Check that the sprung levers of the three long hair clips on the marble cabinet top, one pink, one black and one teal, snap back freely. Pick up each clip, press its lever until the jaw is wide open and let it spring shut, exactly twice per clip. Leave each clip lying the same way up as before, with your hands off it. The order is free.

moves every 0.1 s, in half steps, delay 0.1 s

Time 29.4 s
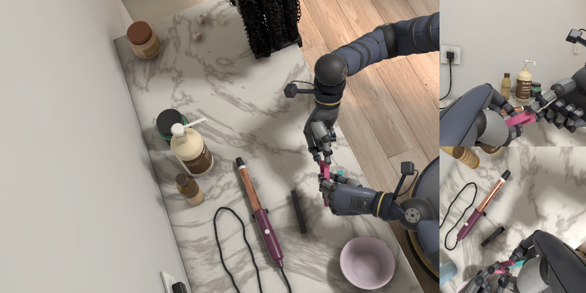C564 R497804372516539409452584527012t516529623i516566625m507545563r490541557l478540551e545813456 L497808362453556568586545523002t516466624i516443625m507455565r490458558l478459552e585801268

Rt499494501i499507500m500500506r500500507l501499506 L500500500
Rt500497501i500504501m499500506r500500505
Ri500500501m499499505r500500504 Lm500500501r500501501l500500501
Rm500499504r500500502l500500502
Rt500501500m500500502r500500502l500500502
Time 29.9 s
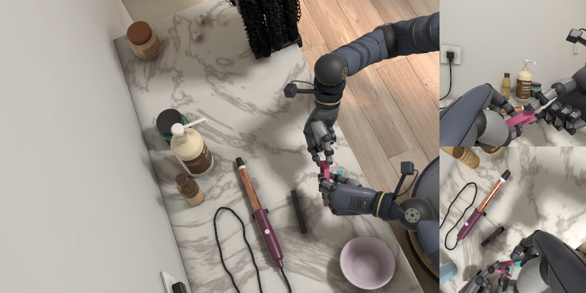C564 R497804372516539409452584527019t515523624i516571626m506543573r490540565l479539558e545813456 L497808362453556568586545523002t516466624i516442625m507456567r490459559l478459553e585801268

hold
Rm500500501
Rt500503500i500495499
Rt500504500i500494499
hold
Rt500503500i500497500
Rt500499500i500501500
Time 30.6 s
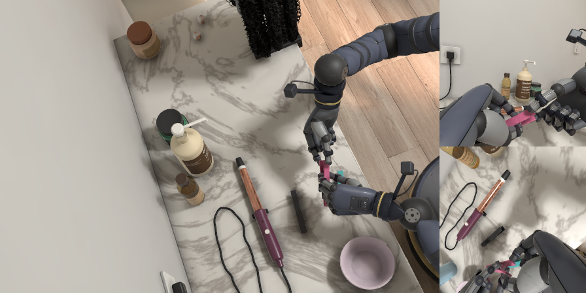C564 R497804372516539409452584527013t515527624i516566625m506543574r490540566l479539560e545813456 L497808362453556568586545523002t516466624i516442625m507456567r490459559l478459554e585801268

Rt501515496i502486496m500500499r500500499l500500499
Rt503530489i505471488m500500497r500500497l500500497
Rt505540481i507463480l501500497
Rt504536482m500500497r500500497
R498500500498498500500t504532484i507467482m500500497r500500497l501501498
R498502502496498498500t503529485m500500497l501500498
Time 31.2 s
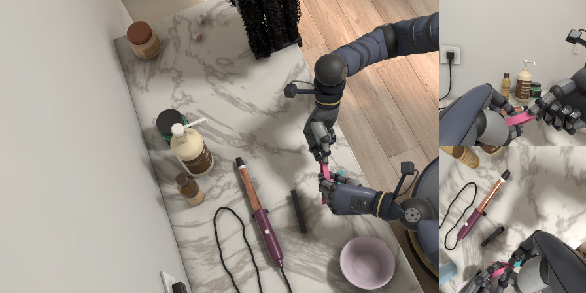C564 R497804372516539409452584527000t516539621i516557622m506543571r490540563l479539557e545813456 L497807362453556568586545523002t516466624i516442625m507456567r490459559l478459554e585801268

R498504502494498498500m500500497r500500497l500500498 Li501506498
R498504502t504530484m500500497r500500497l500500498 Lt500493498i501507498m500499499r500499499l501500499
R498502500498498500500 Lm500499498r500499498
Rt504531483i506471482m500500497r500501497l500501498 Lt500492497i501508497l500499498
Lm500500498r500499498
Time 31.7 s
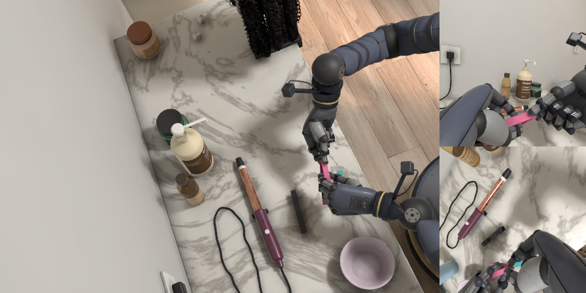C564 R496805372518536408453585524000t516538622i516555623m507543566r490540559l479540554e546814456 L497808362453556568586545523002t516466624i517443625m507455566r490458558l479459553e585801268

hold
Rm500501498r499501499l500501499
hold
Rt502523490i504477488
R502496500504502500500t500509497i501492497m500499501r501500500
R504492498506504502500t500499500i500501500m500499501l500499501
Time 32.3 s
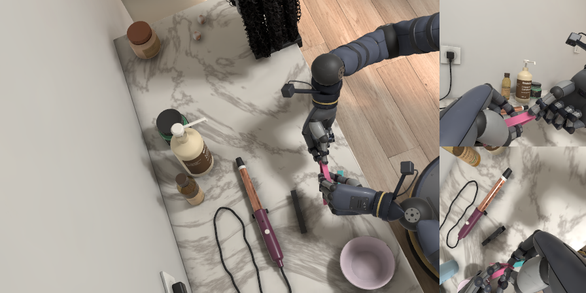C564 R496805372518536408453585524000t516537622i517556623m507545563r490541557l478541552e546814456 L497808362452556568586545523002t516466624i516443625m507455564r490457557l478458552e585801268

R504494498t500499500i500501500
Rt501502498i501497498 Lt500495499i500504499
Rt501503498i501496498 Lm500500501r500501501l501501501
Rt500496499i500502499m500500505r499499504l500500502 Lm500500502r500501502l501501502
Rt500495501i500505500m500500506 Li501505499
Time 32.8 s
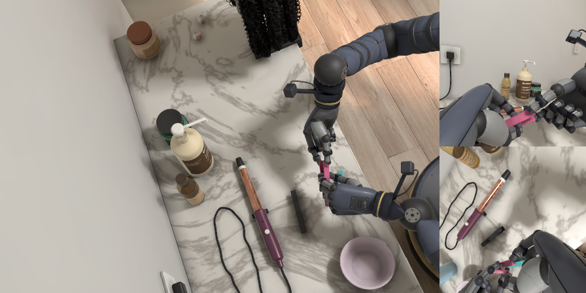C564 R497804372516538409452584527011t516529623i516565625m507544564r491541557l478540552e545813456 L497807362453556568586545523002t515466624i516442625m507455565r490458557l478459552e585801268

Rt499494501i499506500m500499507r499501505l501499505
Ri499504501m500500506r500500505
R498498504t500499501i499500501l501499504
R494486528500496500500r500499503
R487476555500490500500t500501500r500500502l500500502 L502500500
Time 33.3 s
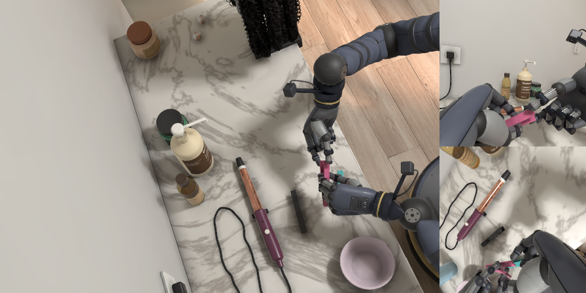C564 R496804372517538409452584526019t515523624i515571626m507543573r490540564l479539558e545813456 L497808362453556568586545523002t515466624i516442626m507455566r490458559l479459553e585801268

R481474559500488500500 L508502502
R481480547498488502500 L516506505500500498500
R487488525 L526512507495494488500
L535516508491488478500
L543518512486486473500t501494499i500506498r500500501e476480509
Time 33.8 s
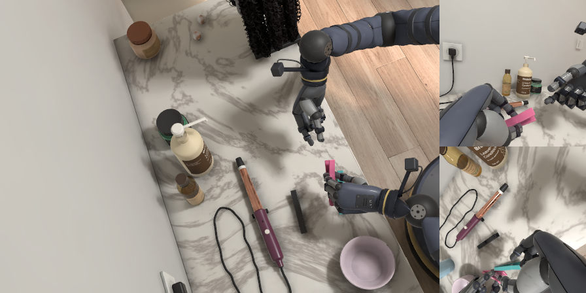C564 R493799384524538410450584522018t515524624i515570626m507543574r490540566l479539560e544808462 L501810363454560565588541525002t515466624i516442626m507455566r490458559l479459553e585801268

L545520513486486471500t502493498i501507497r499500500e473480514
L543524514486486471500t501492498i501509497m500500499r500500499l500500499e473490522
L541528512486488471500t501490497m500500498r500499498e474496528
L535534510484488471500i502510497r500499498l500499498e474498532
L529538510484486473500t501488496i502511496m500500498r500499498e474500536
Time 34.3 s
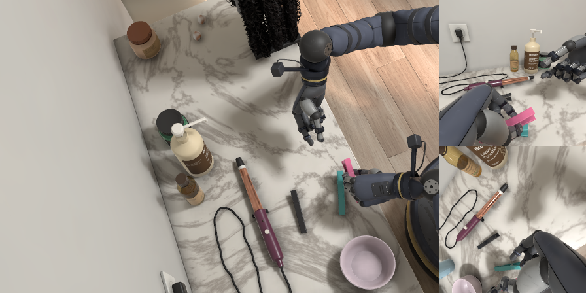C564 R493799384524538410450584522018t515524624i515570626m507543574r490540566l479539560e544808462 L513817366465578552592520533001t515465624i516443625m507455565r490458558l478459553e579798272

L518542507486486473500
L508544506486486471500t501491497i501510497
L502538502489488475500t501492498i501508498
L500530502491490482500t501493498i501507498
L500522500495494490500t501495499i501505498m500500501r500500501l501501501
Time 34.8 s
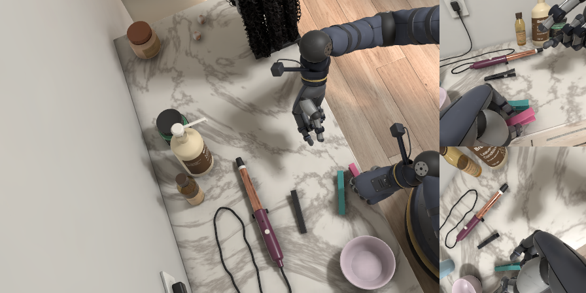C564 R492799384524538410450584522018t515524624i515570626m507543574r490540566l479539560e544808462 L517828367480590538590502543001t515465624i516443626m507455563r490457556l478458551e573799282

L500516500m500500502r500501502
Lm500500503l501501502
L500502500
hold
hold
Rt500496500i500504500 L500500500502500502500t500496499i500504499r500500501
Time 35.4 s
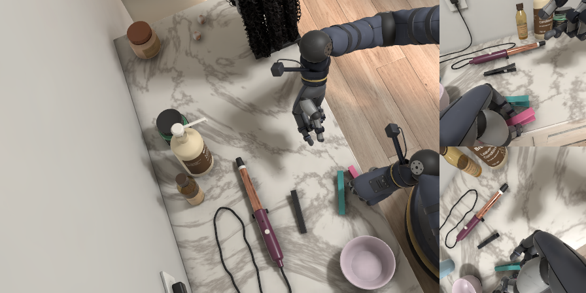C564 R492799384524538410450584522018t515524624i515570626m507543574r490540566l479539560e544808462 L517831367482591537590500544002t516466624i516442625m507455566r490458559l479459553e573801284

Rt500494500i500506500 L502500498504500502500t500499500i500501500r500500501
Rt500494500 L502500498506500504500t500501500i500499500r500500499
L500500498506500504500t500502500i500498500r500500499
L500500500506500504500t500504500i500497500
L500498500506500502500t500505500i499496500
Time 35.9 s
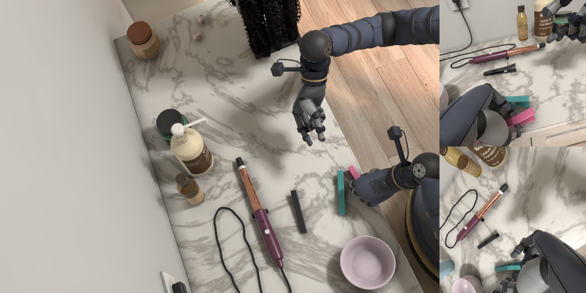C564 R493799384524538410450584522027t515518624i515576626m507543574r490540566l479539560e544808462 L517831366480589540590500544004t516467625i516441626m507455566r490458559l479459553e574802282

R502500500500502500500 L500490500504500502500t500512500i499489500m500500502r500501503l500500502e500494492
R504500502500506498500 L500478498502502502500t500509500m499499503r500502503l500500503e494484492
R506500504500508498500 L500460498502514500500t500506500m499501506r500502504
R510500503500510500500 L496450498502526500500t500501500r500501503l500500503
R512500501502510500500 L483452491502534500500m500501504
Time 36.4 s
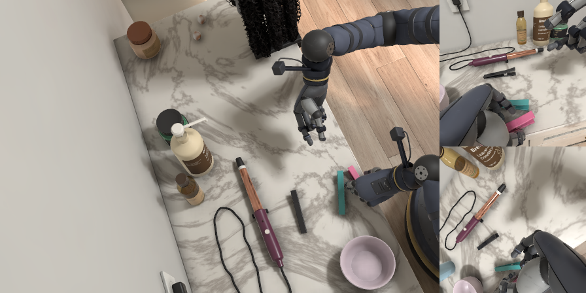C564 R493799384521537410451584524027t515517624i515576626m507543574r490540566l479539560e545809463 L517826366481588544591500540021t515478625i515430626m506455570r490460562l479460556e574799279

R510500501502510500500 L469464484504536500500r500500502
R508500502500510500500 L457484478504538502500r500500502l500501501
R508500502500510500500 L451502477504536502500m500500501
R508500502500510500500 L459508480504532500500r500499501
R506500502500508500500 L471506484504526500500l501500501e501478484
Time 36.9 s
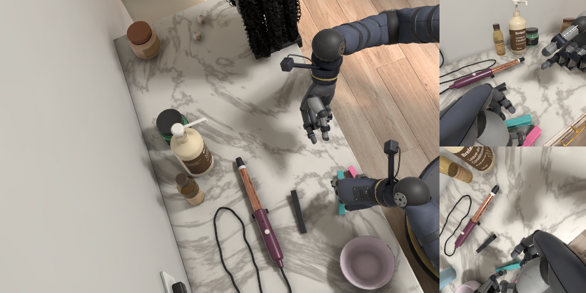C564 R495799385512538408454584529027t515517624i515576626m507543574r490540566l479539560e547810464 L509820363496586550600499508020t515478625i515429626m506456573r490461565l478460558e575791271

L487504491502516502500l501500501
L496502496
hold
hold
L502516506
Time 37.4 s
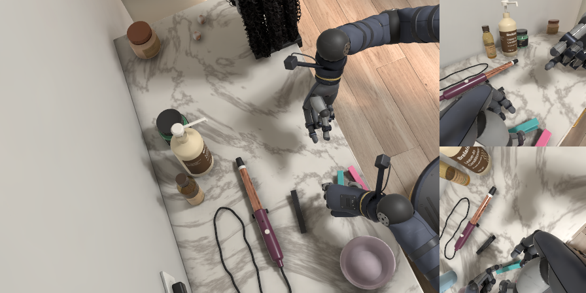C564 R496799385508538408455584531027t515517624i515576626m507543574r490540566l479539560e548810465 L505820360502585552600500496020t515478625i515429626m506457574r490460566l479460559e576788268

L503532510
L503540512
L501538510498500500500
L502532508
L502522506
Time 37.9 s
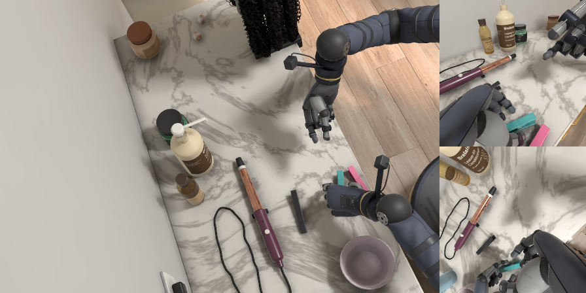C564 R496799385508538408455584531027t515517624i515576626m507543574r490540566l479539560e548810465 L506828363502586551600500496020t515478625i515429626m506457574r490460566l479460559e576792271

hold
L500502500
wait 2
Lt500494500i500506500
hold
Li500507500
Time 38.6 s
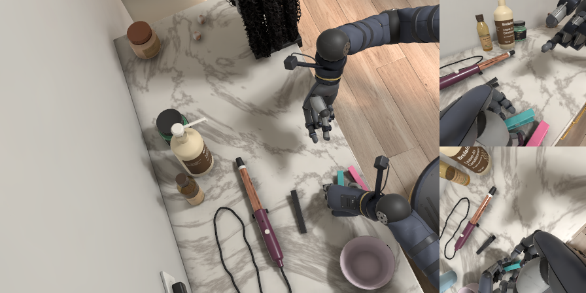C564 R496799385508538408455584531027t515517624i515576626m507543574r490540566l479539560e548810465 L506831363502586551600500496019t516477625i515430626m506457574r490460566l479460559e576794272

Lt499495500i500507500
Lt499495500i500507500
Li501507500
Lt500495500i501507500
Lt500495500i501507500
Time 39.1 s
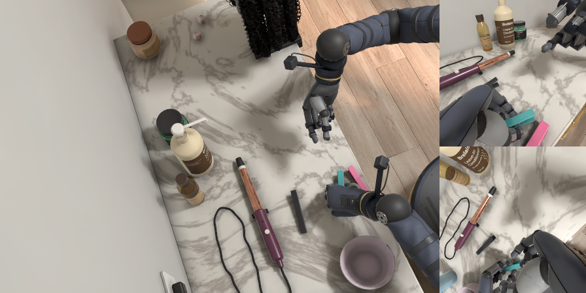C564 R496799385508538408455584531027t515517624i515576626m507543574r490540566l479539560e548810465 L506831363502586551600500496005t515468625i516441626m506456574r490460566l479460559e576794271

Lt500498499i500504499
Lt501494498i501508497m500500499r500500499l500500499
Lt501491497i502510496m500500497r500500497l500500497
Lt501488497i501506497
L500494500t502487496i501504497m500500497r500500497
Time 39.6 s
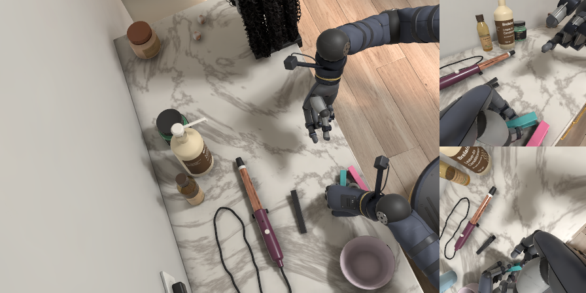C564 R496799385508538408455584531027t515517624i515576626m507543574r490540566l479539560e548810465 L506831363502586551600500496004t514470625i516447626m506456573r490460565l479460558e576794271

L500486500t502488497m500500497r500500497l500500498
L500474500506500508500t502488497m500500497l501499498
L502460500513498517500t501493498m500500497r500500497l501499498
L504452498517498523500t501496499i501506498m500500497l500499498e525512479
L502450496520498527500t500497499r499499498e527514480
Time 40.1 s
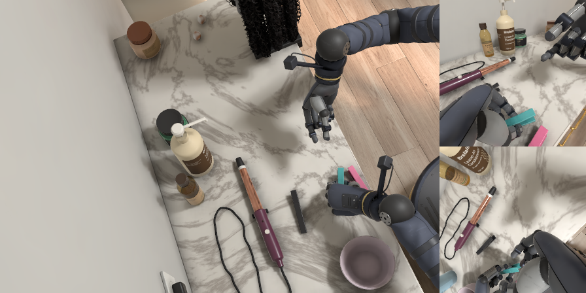C564 R496799385509538408455584530027t515517624i515576626m507543574r490540566l479539560e548810465 L506825364497584555600506496001t515466624i516443626m506456568r491460560l479460555e578794270

L496452498520498527500t500496499
L488452497520498527500t500495498
R500502496 L478458497520498527500t500495499r500499500
R501506484 L470466496519496525500
R503508476 L470476496517496523500
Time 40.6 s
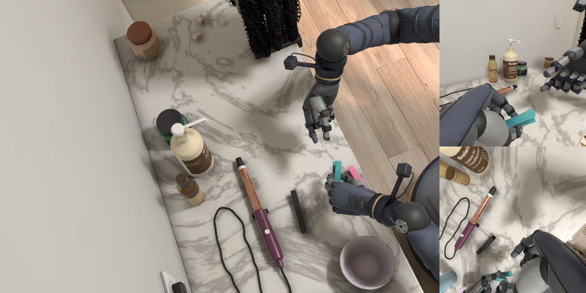C564 R496799385509538408455584531027t515517624i515576626m507543574r490540566l479539560e548810465 L502812363476569568595531501002t515467624i516443626m506456566r490459559l478459553e585800267

R503510476 L478484495515498521500
R503508482 L488490499511498515500
R501502490 L496496500506498508500
hold
hold
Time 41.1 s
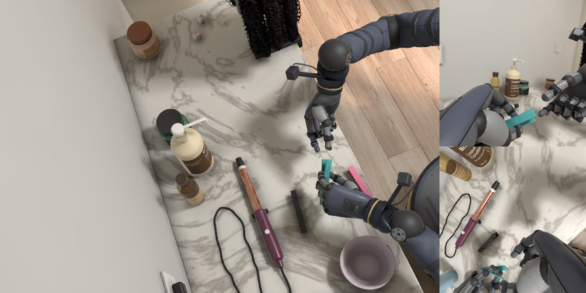C564 R497801379509538408455584530027t515517624i515576626m507543574r490540566l479539560e547812461 L497807363465557575589545508002t515467624i516443626m506456566r490458559l479459553e589808270

hold
R505506484502504500500t500506500i500494500 L500500500
R510512467504508502500
R510514463506510502500i500494500
R508510471504510502500t500504500i500493500
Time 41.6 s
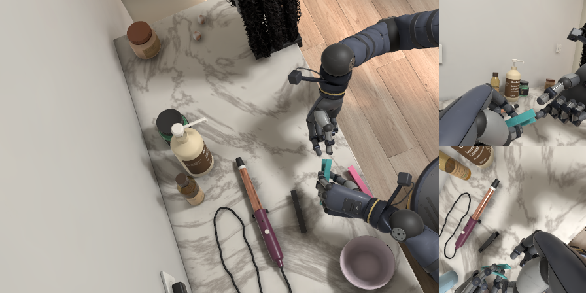C564 R497802376506540408455583533021t515521624i515572626m507543574r490540566l479539560e547813459 L497807363465556575589545508002t515467624i516443626m506456566r490458559l479459553e589808270

R505506486502506502500t500504500i500494500
R502502496i500493499
Rt500504500i501493499
Rt500504500i500498500
Rt500508498i501492498l500500499
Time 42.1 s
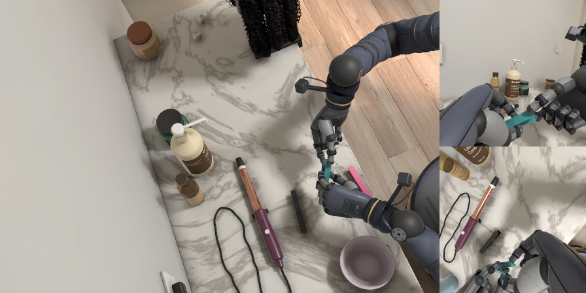C564 R498804372501542409456582537013t515526624i515564625m507543574r490540566l479539560e546814457 L497807363465556575589545508002t515467624i516443626m506456566r490458559l478459553e589808270

Rt502524492i504476490m500500498r500500497l500500498
Rt504536484i507463480m500500497l501500497 L500500500
Rt505538482i509461478m500500497r500500497
Ri507467481m500500497r500500497l501501497
Rm500500497r500500497
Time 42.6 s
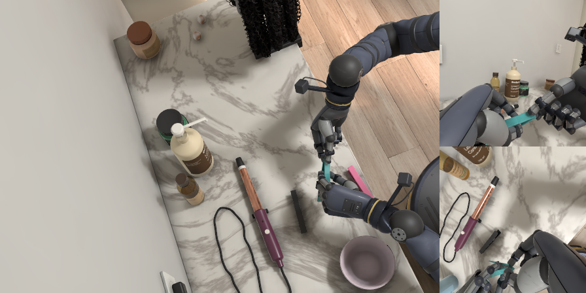C564 R498804372501542409456582537000t516537622i517555623m507543571r490540563l479539557e546814457 L497807363465556575589545508002t515467624i516444625m506456566r490458559l479459553e589808270

R500500502498498500500t503531484m500500497r500500497l500500498 Lt501494499i500505499m500500501r500500501l500500501
R498502502496498500500m500500497r500500497l500500498 Lt502493498i501506498
R498504502496498500500 Lt501492498i501507498m500500499r500499499l500500499
R498504502496498500500i507468480m500500497r500501497l500501498 Lt501494498i501506498
R498502502496498500500 Lt501495498i501505498
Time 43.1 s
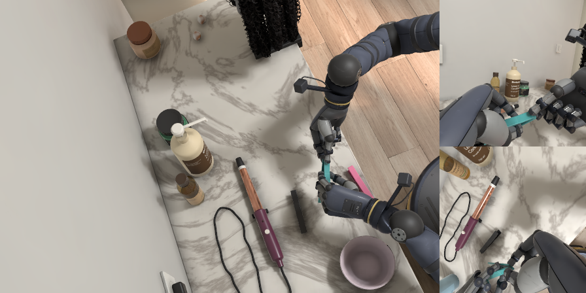C564 R498805373502540408456582535000t516537622i516555623m507544567r490540559l479540554e547814457 L497807363465556575589545508002t515467624i516444626m506456567r490458559l478459554e589808270

Lt501494498i501506498l501500500
Rt504531484m500501498r499501499l500501499 Lt501492498i501507498
Li501508498m500499499
Lr500500499l500500499
Rr500501499l500500499 Lm500499498
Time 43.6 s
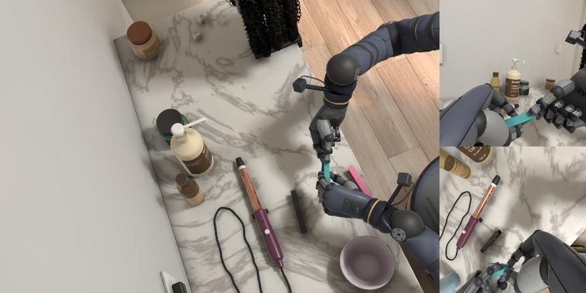C564 R498805373503538408455583533000t516537622i517554623m507544564r490542557l478541552e548815458 L497808363465556575589545508002t516467624i516444626m506456565r490458558l479459553e589808270

R502498500t502523490i505475487
R504496498504502500500t501509497i502491496
R504492496508504500500t500499500i500501500r500499501l500500501
Rt500498500i500502500 Lt500494498i500504498m500501501
Rt500499499i500499499 Lm500501502r500500501l500500501
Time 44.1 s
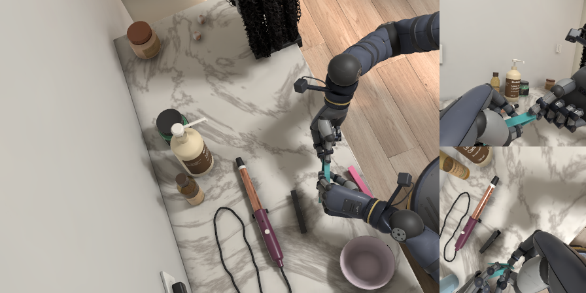C564 R498804373501541409456582536004t516533623i516559625m507545563r490542556l478541551e546814457 L497807363465556575589545508002t516467624i516444626m506455564r490458557l478459552e589808270

Rt500502498i500497498
Rt500497500i500502499m500501503r500499502l501498502 Lt501495499m500500502r500500502
Rt499496500i500505499m500499504r500499506l501499503
Rt499496501i500506500m500497506l501497504
Rm499499508l501499505
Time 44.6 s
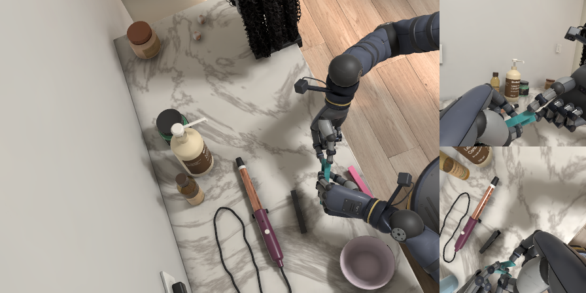C564 R498804372501542409456582537015t516526623i515566625m507545566r490541559l478540554e546814457 L497808363465556575589545508002t515467624i516443625m506456566r490458559l478459553e589808270

Ri500501501r500500502
Rr500500502l500501503
Rt500501500r500500502l500500502
Rm500500501r500500502
hold
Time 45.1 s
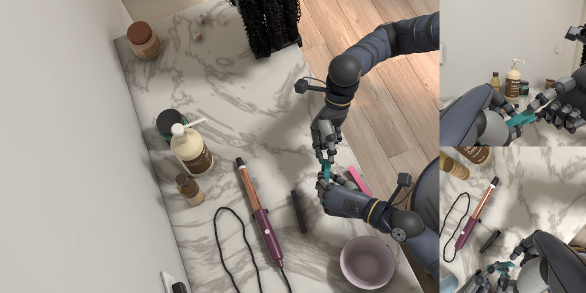C564 R498804372501542409456582537019t515523624i515570625m506544573r490540565l478539559e546814457 L497808363465556575589545508002t516467624i516443625m506456566r490458559l478459553e589808270

Rt500503500i500496500
Rt500504500i500495500
hold
Rt500503500i500495500
Rt500499500i500495500
